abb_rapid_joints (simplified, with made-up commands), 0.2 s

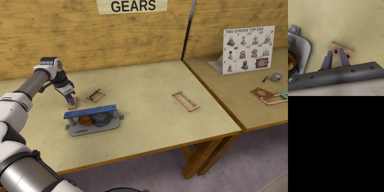R joints -45 93 91 66 87 90 -141, 868 136 38, 0 1 -100, 87 50 1, 24. Torso joints 599. Base. Camera 246 -32 556, 67 -28 -68, -39 -92 0
MoveAbsJ [-45.2,93.3,91.4,66.2,86.9,90.0,-140.8], v10, fine, tool0;
g_MoveTo 24.0;
Set_torso [599.3];
Set_base [0.0,0.0,0.0];

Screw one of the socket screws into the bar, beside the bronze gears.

MoveAbsJ [-45.2,93.0,91.5,66.3,87.0,89.7,-140.8], v20, fine, tool0;
Set_base [-0.2,0.2,0.0];
